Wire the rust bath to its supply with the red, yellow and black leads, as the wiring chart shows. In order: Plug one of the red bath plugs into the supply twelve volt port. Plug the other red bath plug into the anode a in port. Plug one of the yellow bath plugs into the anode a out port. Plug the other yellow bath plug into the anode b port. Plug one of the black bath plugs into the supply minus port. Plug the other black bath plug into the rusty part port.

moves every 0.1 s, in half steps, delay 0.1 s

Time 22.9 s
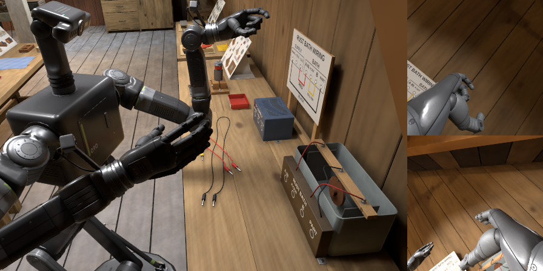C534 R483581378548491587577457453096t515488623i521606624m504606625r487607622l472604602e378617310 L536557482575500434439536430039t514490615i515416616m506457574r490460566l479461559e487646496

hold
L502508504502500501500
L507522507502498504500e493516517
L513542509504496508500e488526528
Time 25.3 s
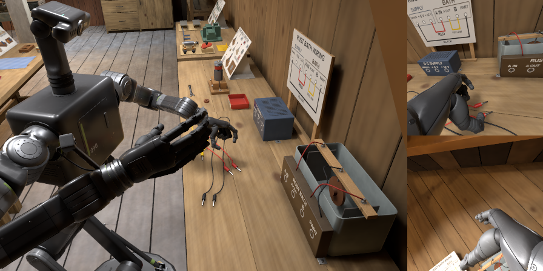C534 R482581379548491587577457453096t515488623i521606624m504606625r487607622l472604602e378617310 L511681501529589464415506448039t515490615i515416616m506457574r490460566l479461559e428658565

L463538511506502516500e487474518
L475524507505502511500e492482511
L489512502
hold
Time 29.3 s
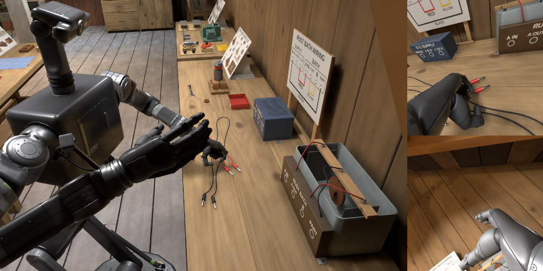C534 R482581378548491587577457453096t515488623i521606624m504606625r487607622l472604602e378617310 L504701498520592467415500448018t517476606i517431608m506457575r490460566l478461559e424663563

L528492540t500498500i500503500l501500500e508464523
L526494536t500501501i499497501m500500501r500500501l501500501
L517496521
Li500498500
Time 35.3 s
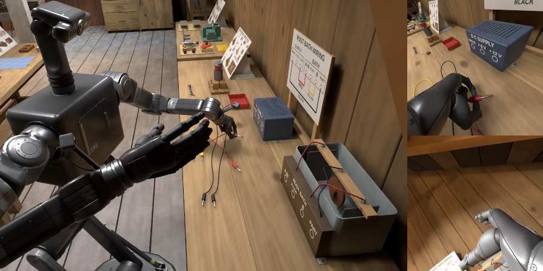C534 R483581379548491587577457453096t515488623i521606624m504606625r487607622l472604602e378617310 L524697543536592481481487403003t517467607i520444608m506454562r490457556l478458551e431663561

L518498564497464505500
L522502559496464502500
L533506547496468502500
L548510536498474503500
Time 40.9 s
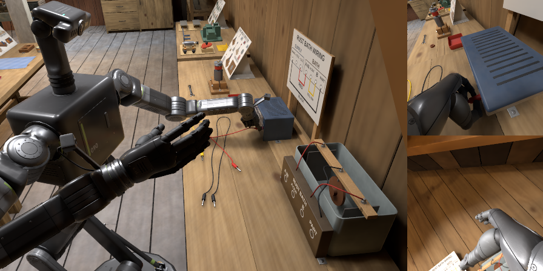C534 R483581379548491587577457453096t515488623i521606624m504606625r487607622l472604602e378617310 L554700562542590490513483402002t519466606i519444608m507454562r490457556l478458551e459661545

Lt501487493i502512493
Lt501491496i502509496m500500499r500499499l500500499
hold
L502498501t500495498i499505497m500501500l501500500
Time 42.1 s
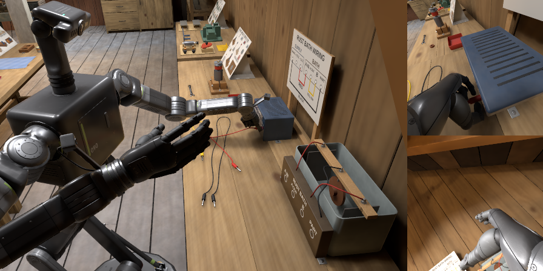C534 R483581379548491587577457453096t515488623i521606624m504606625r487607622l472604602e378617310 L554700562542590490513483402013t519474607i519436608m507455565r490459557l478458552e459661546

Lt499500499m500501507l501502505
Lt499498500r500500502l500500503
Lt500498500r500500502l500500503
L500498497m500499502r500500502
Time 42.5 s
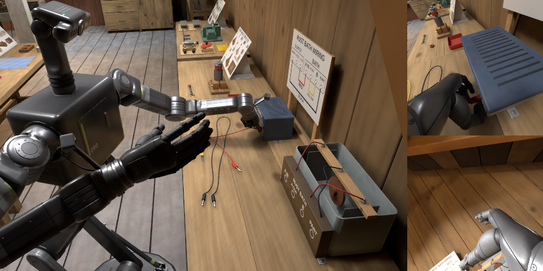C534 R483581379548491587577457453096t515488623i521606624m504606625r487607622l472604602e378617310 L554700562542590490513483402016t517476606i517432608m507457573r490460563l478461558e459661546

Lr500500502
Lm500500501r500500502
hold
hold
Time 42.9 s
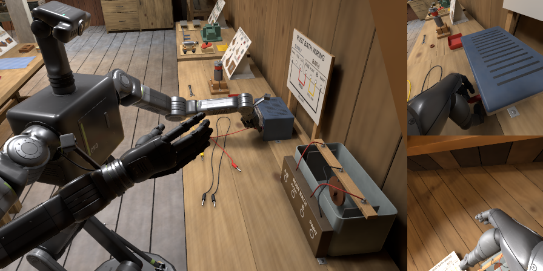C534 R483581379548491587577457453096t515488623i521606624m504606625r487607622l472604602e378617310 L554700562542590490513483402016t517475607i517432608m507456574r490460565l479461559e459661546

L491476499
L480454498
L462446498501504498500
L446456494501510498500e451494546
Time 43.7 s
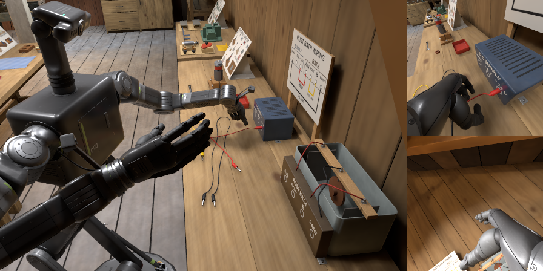C534 R483581379548491588577457454096t515488623i521606624m504606625r487607622l472604602e378617310 L536688558542590486500485401016t517475607i517432608m507457574r490460566l479461559e444660558

L462498446506540499500
L474502440506542499500
L479504436506540499500
L477506435506540499500e472490515
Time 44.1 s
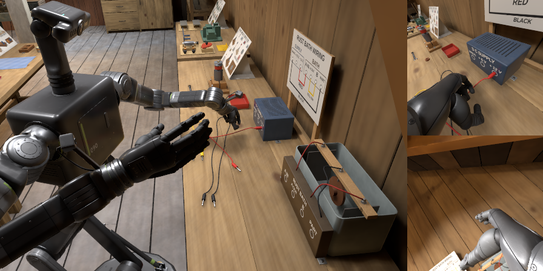C534 R483581379548491587577457453096t515488623i521606624m504606625r487607622l472604602e378617310 L528688547538590479473489404016t517475607i517432608m507457574r490460566l479461559e433659563

L477504435504540498500e477488516
L479504436504540498500e478488514
L480504435506540499500e485490511
L480504435507542497500
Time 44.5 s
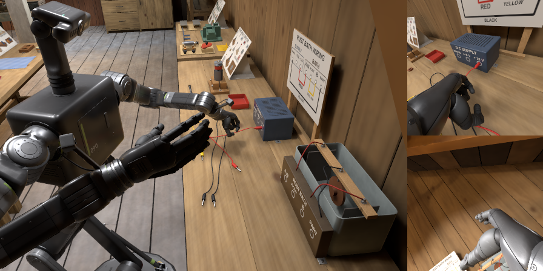C534 R483581379548491587577457453096t515488623i521606624m504606625r487607622l472604602e378617310 L523689534533591473447493415016t517475607i517432608m507457574r490460566l479461559e428657566

L480504435507540497500
L479506436506540499500
L482506439504540498500
L484510442504538498500
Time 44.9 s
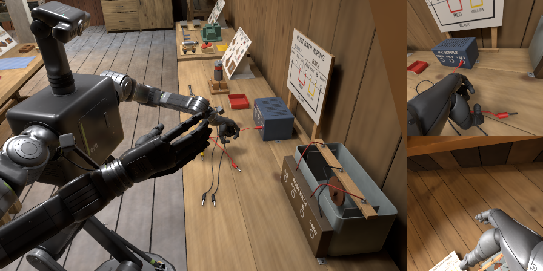C534 R483581379548491587577457453096t515488623i521606624m504606625r487607622l472604602e378617310 L519690521525592469426498433016t517475607i517432608m507457574r490460566l479461559e426655568

L493522454503528500500
L503532468503518500500
L506526485
L503510495
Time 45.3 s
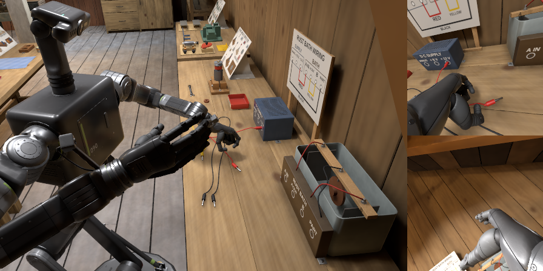C534 R482581378548491587577457453096t515488623i521606624m504606625r487607622l472604602e378617310 L517695512520592467415500448016t517475607i517432608m507457574r490460566l479461559e426656567

hold
hold
hold
hold
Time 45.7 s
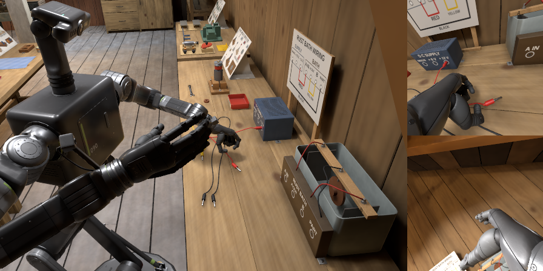C534 R482581379548491587577457453096t515488623i521606624m504606625r487607622l472604602e378617310 L518696512520592467415500448016t517475607i517432608m507457574r490460566l479461559e426657566

L502500501
hold
hold
hold
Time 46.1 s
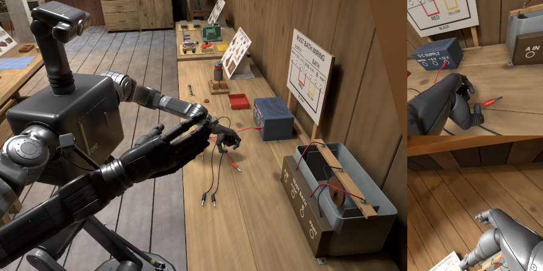C534 R483581378548491587577457453096t515488623i521606624m504606625r487607622l472604602e378617310 L518696512521592467415500448016t517475607i517432608m507457574r490460566l479461559e426657566

L508522489500502500500
L513546478e509530477
L517558473e509538470
L516550474498502499500
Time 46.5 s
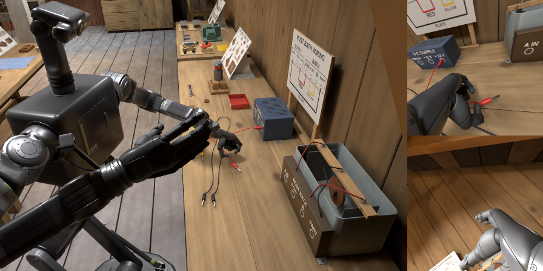C534 R482581379548491587577457453096t515488623i521606624m504606625r487607622l472604602e378617310 L519702509520592467414500448016t517475607i517432608m507457574r490460566l479461559e427660564

L511540481
L508534486
L506528492
L506526492
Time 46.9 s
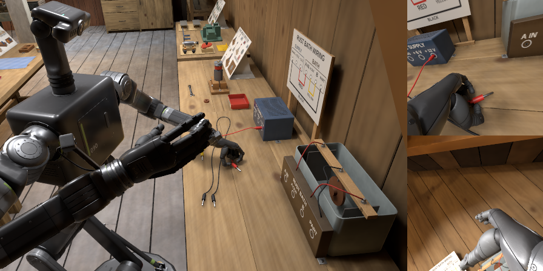C534 R483581378548491587577457453096t515488623i521606624m504606625r487607622l472604602e378617310 L521710506520592466414500449016t517475607i517432608m507457574r490460566l479461559e428666559

L503514495
hold
L500504500
hold
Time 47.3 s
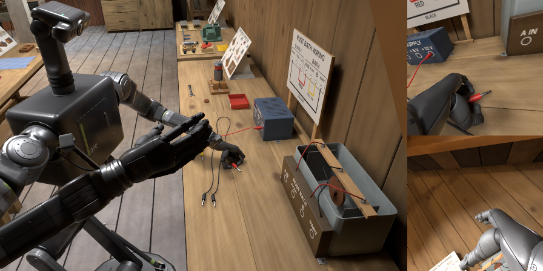C534 R482581378548491587577457453096t515488623i521606624m504606625r487607622l472604602e378617310 L522712505520592466414500449015t517474606i517432608m507457574r490460566l479461559e428668557

Lt499501500
Lt500497500i500504500
L499502502t500496500i500505500
Li500505500
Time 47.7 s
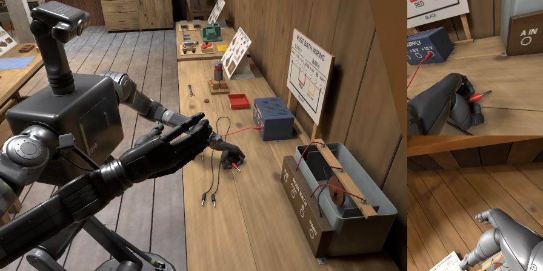C534 R482581378548491587577457453096t515488623i521606624m504606625r487607622l472604602e378617310 L522712505520592466414500449014t518474606i517434608m507457574r490460566l479461559e428668557

L500502503t500497500i501505500
Lt500498500i501505500
Lt500498500i501505500
Lt499497500i500505500
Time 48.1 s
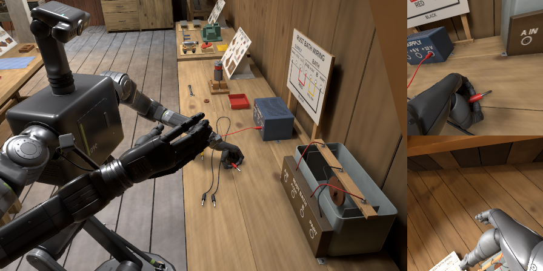C534 R482581378548491587577457453096t515488623i521606624m504606625r487607622l472604602e378617310 L522712505520592466414500449007t518470606i518440608m507457574r490460566l479461559e428668557

Lt499496500i500505500
Lt500498500i500501500
Lt500493497i501507496m500500498r500500499l500500499
Lt502486493i503513492m500500497r500500497l501500497
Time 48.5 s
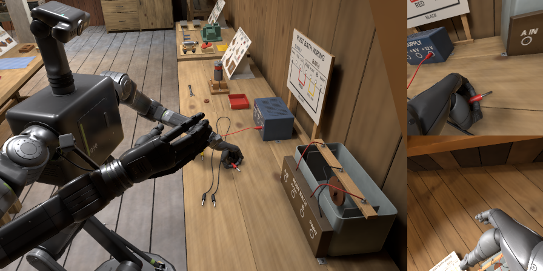C534 R482581378548491587577457453096t515488623i521606624m504606625r487607622l472604602e378617310 L522712505520592466414500449003t518468606i518442608m507457574r490460566l479461559e428668557

Lt502483490i504517489m500500497
Lm500500497r500500497
Lt502482490i504517489m500500497r500500497l501500498
Lm500500497l501500498
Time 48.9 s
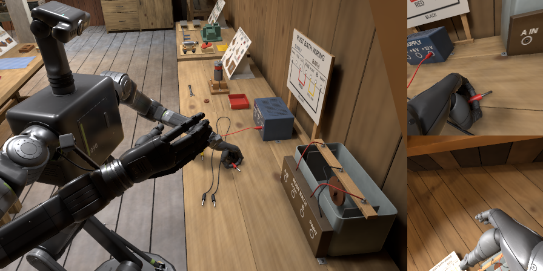C534 R482581378548491587577457453096t515488623i521606624m504606625r487607622l472604602e378617310 L522712505520592466414500449001t518466605i519444607m507457570r490460562l479461556e428668557

Lm500500497r500500497l500500498
L504484498499498502500i504518489m500500497l500500498
L507458493498494503500m500500497r500499497l500500498
L513436485496492502500t501485492i503516490m500500497l500499498
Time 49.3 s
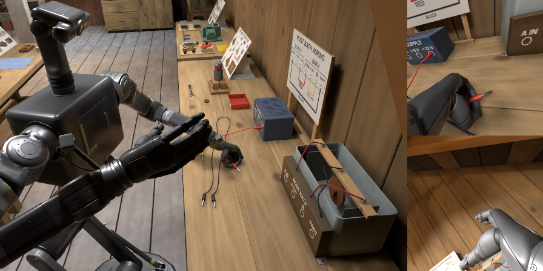C534 R482581378548491587577457453096t515488623i521606624m504606625r487607622l472604602e378617310 L522711505520592466414499448001t518466606i519443608m507456567r490460559l479461554e428668557

L516428474496490502500t500490495i502512493m500500497r500499497l500499498
L516444470492484504500t500493496i502509495e541512473
L516464470488476506500m500499498r500499499l500499499e540522460
L516484467487470508500r500498499e537532448
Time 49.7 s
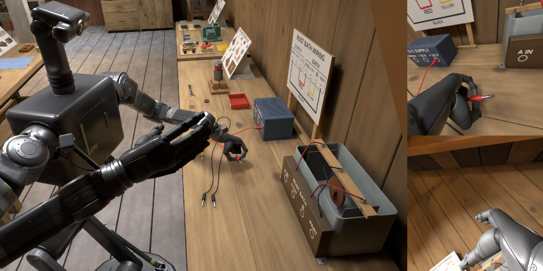C534 R483581378548491587577457453096t515488623i521606624m504606625r487607622l472604602e378617310 L525699500521591464420495440001t517466606i522444608m507456563r490459556l479460551e434668554

L516492463487466508500t502492496m500499499l500499500e536534438
L517498458487466508500
L518498457484466509500
L518500454484466509500
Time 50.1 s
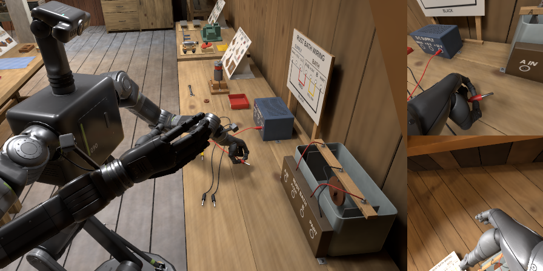C534 R483581378548491587577457453096t515488623i521606624m504606625r487607622l472604602e378617310 L528697492525588460436484424002t517466606i520443608m507455562r490457556l478459551e442675543

L518498457485466507500
L518500457487466508500
L517500458486468510500
L517498455486468510500
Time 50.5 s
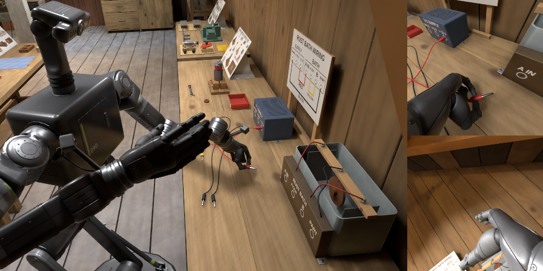C534 R483581378548491587577457453096t515488623i521606624m504606625r487607622l472604602e378617310 L532697483530586458457473414002t517466606i520443608m507455562r490457556l478459551e448680528

L517498455484466509500
L518498457485466507500
L517500458485466507500
L519498462485468507500e527492441
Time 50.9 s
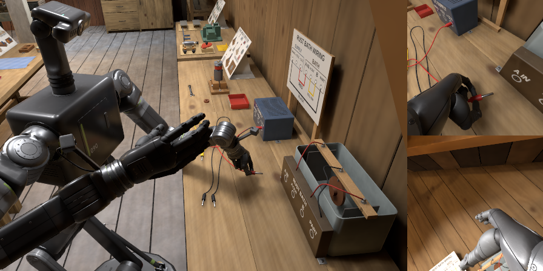C534 R483581378548491587577457453096t515488623i521606624m504606625r487607622l472604602e378617310 L536697474535583457480461410002t517466606i520443608m507455562r490457556l478459551e454681513

L520502468486468510500t503492496e531486456
L533506477487472508500e538476473
L550512484491478506500e543468484
L559512495493486503500e545464495
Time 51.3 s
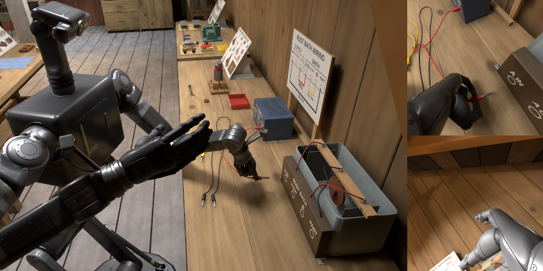C534 R483581378548491587577457453096t515488623i521606624m504606625r487607622l472604602e378617310 L542698467540581457501453412002t518466606i520443608m507455562r490457556l478459551e460678503

L554512503494490501500t502490495i501511494e537470496
L536508508496494502500t502488493i501513492
Lt502486492i501515490
Lt502485492i500516490
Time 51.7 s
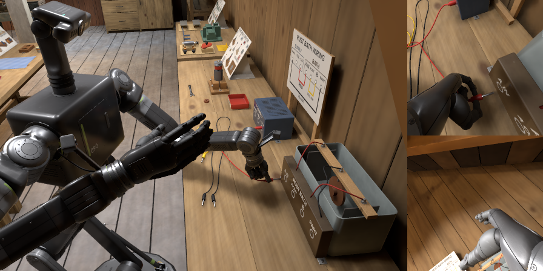C534 R483581378548491587577457453096t515488623i521606624m504606625r487607622l472604602e378617310 L551700467541581457508450414002t519466606i521443608m507455562r490457556l478459551e468672502

Lt502490495i501511494l500499499
L499498502t501492497i501508496
Li500509495
Lt501492496i498510494
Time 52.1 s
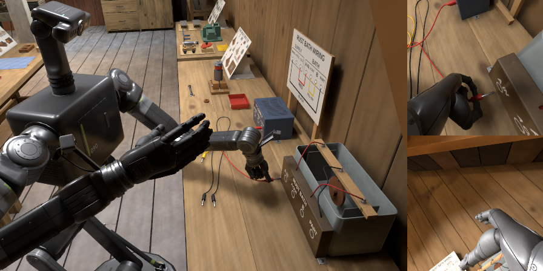C534 R483581378548491587577457453096t515488623i521606624m504606625r487607622l472604602e378617310 L551700467541581457508450414002t519466606i521443608m507455562r490457556l478458550e468672502

L500498503500498500500i501509495
L502498504499496504500
L505498503500496507500
L506498502499496509500e518484498
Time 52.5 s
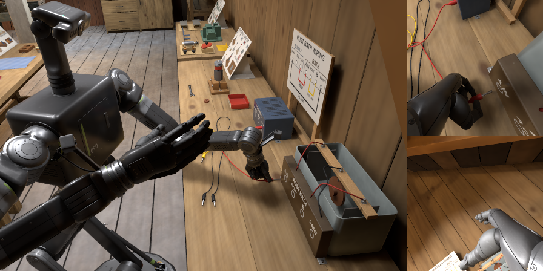C534 R483581378548491587577457453096t515488623i521606624m504606625r487607622l472604602e378617310 L551700467540581458511450414002t519466606i518443608m507455562r490457555l478458550e468672501

L505498503499496509500
L505498506499496509500e518482505
L507496505500496507500e516480501
L509498504499498504500
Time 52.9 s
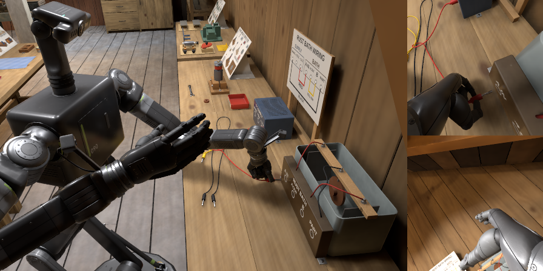C534 R483581378548491587577457453096t515488623i521606624m504606625r487607622l472604602e378617310 L553700467536583458516450415002t519466606i518443608m507455562r490457555l478458550e472668501

L510498502499498504500
L512500504
L515496503
L517498504
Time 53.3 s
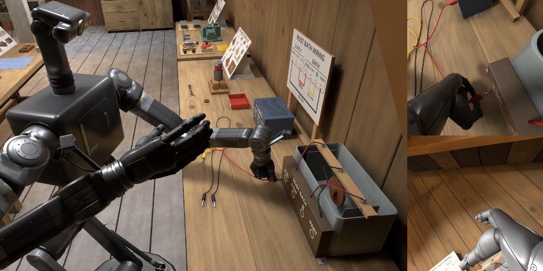C534 R483581378548491587577457453096t515488623i521606624m504606625r487607622l472604602e378617310 L555700468535584459518451415002t519466606i518443608m507455562r490457555l478458550e474665500

L512498504
Lt500491496i502510494l501500501
L507498505t501489495i502512493
Lt501487493i503513491
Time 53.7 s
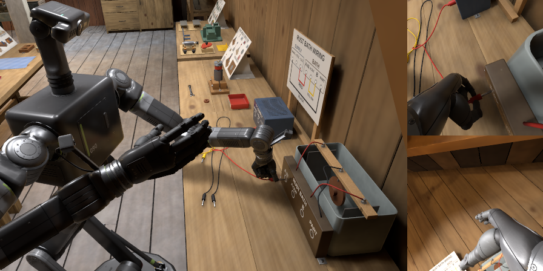C534 R482581378548491587577457453096t515488623i521606624m504606625r487607622l472604602e378617310 L556700468535584459518451415002t519466606i519443608m507455562r490457556l478458551e476664499

Lt502486492i502516489
L506496502t503483491i499519485
L494498501t505483491i503519487
L484498501
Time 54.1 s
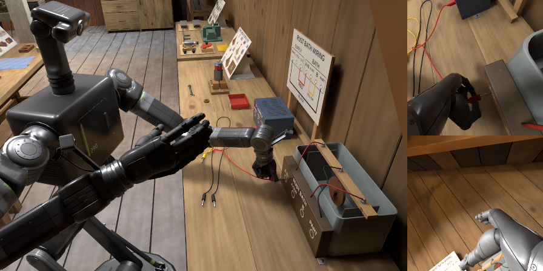C534 R483581378548491587577457453096t515488623i521606624m504606625r487607622l472604602e378617310 L557700468535584459518451415001t517465605i519443608m507455562r490457556l478458551e476664499

L476500500t503483491i504518489
L474498502t502487494i503514492l500500499
L482498502t501492497i502510495m500499500r499499499
L492498501t501492496
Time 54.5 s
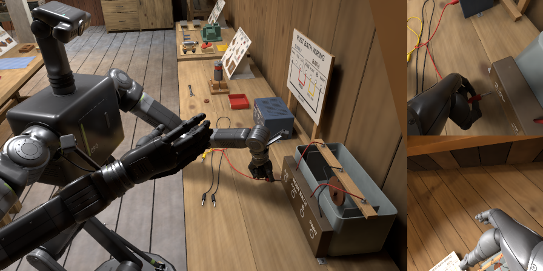C534 R483581378548491587577457453096t515488623i521606624m504606625r487607622l472604602e378617310 L553700468535584459518451415001t517466606i518443609m507455562r490457556l478458551e473666500

hold
Ll500500501
hold
hold
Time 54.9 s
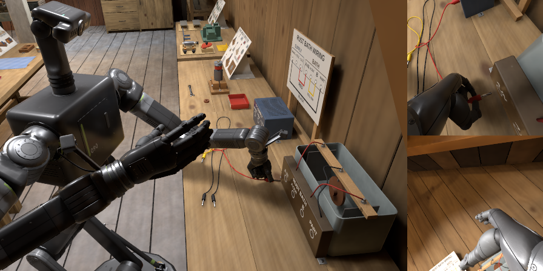C534 R483581378548491587577457453096t515488623i521606624m504606625r487607622l472604602e378617310 L552700468535584459518451415002t517466606i519443609m507454562r490456555l478458550e473667501

hold
L498498503
hold
hold
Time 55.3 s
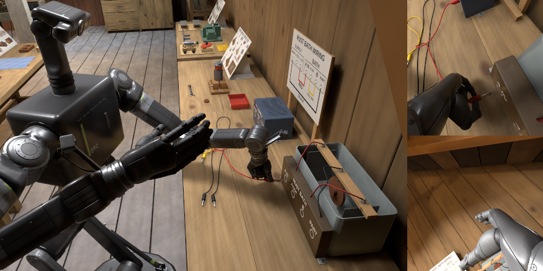C534 R483581378548491587577457453096t515488623i521606624m504606625r487607622l472604602e378617310 L552700468535584459518451415002t517466606i519443609m507454562r490456555l478458551e473667501

hold
L500498503501500496500
L502496501501500491500
L503496502500500490500
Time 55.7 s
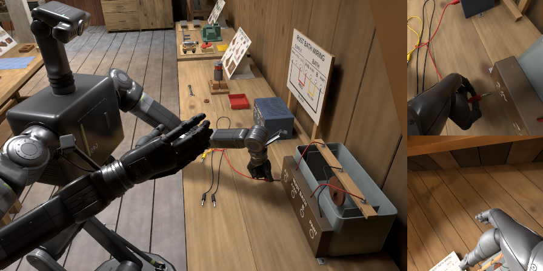C534 R483581378548491587577457453096t515488623i521606624m504606625r487607622l472604602e378617310 L552700468536584459517451415002t517466606i519443609m507454562r490456555l478458551e473667501

L503496502500500490500
L502498504501500488500
L503498502501500488500
L503498502501500488500
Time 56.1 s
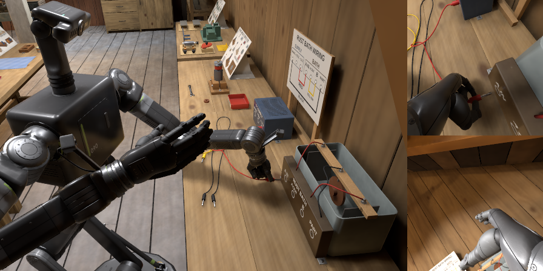C534 R483581378548491587577457453096t515488623i521606624m504606625r487607622l472604602e378617310 L553700468542581459513450414002t517466606i519443609m507454562r490456555l478458551e471669502

L503496502500500490500
L505498503501500491500
L507498505501500491500
L512498504
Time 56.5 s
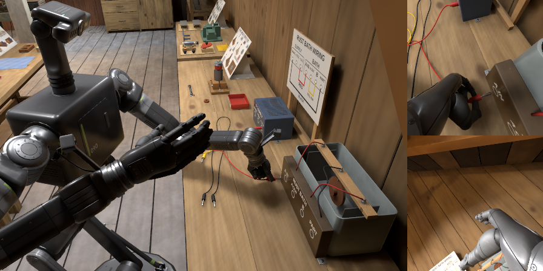C534 R483581378548491587577457453096t515488623i521606624m504606625r487607622l472604602e378617310 L555699468548578460510450414002t517466606i519443609m507454562r490456555l478458551e469670503

L515498503
L518498503
L515500503
L510498502
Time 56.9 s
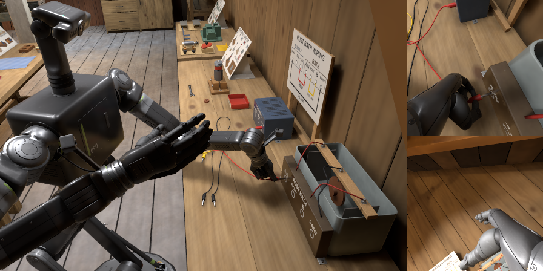C534 R483581378548491587577457453096t515488623i521606624m504606625r487607622l472604602e378617310 L558700468549578460509450414002t517466606i519443609m507454562r490456555l478458551e470670503

hold
hold
hold
L503498502500498500500
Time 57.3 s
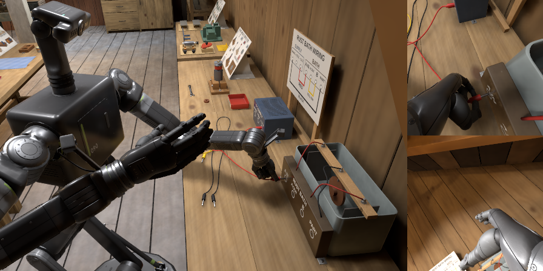C534 R483581378548491587577457453096t515488623i521606624m504606625r487607622l472604602e378617310 L559699468549577460509450414002t517466606i519443609m507454562r490456555l478458551e471669502

L509496501500496500500
L512496501500496500500
L510496500
L514496500500498500500t502489495i502513492r500501501
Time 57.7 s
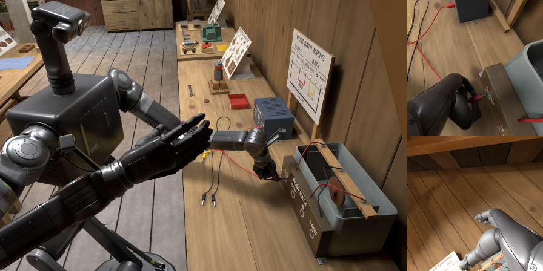C534 R483581378548491587577457453096t515488623i521606624m504606625r487607622l472604602e378617310 L560699468549578461511450414002t516466606i518443609m507454562r490456555l478458551e472668501

L516496501t503487494i503515491m500501501l501501500
L518494503t503485493i502516489
L516492501t503484491i500518487
L516494501t504482490i504520486
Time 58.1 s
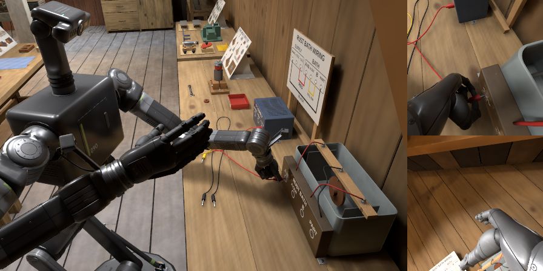C534 R483581378548491587577457453096t515488623i521606624m504606625r487607622l472604602e378617310 L562699469549578462512450414001t515465606i518443609m507455563r490457556l478458551e473666500

L518494503t505481489
L520494502
L523494502
L525494503
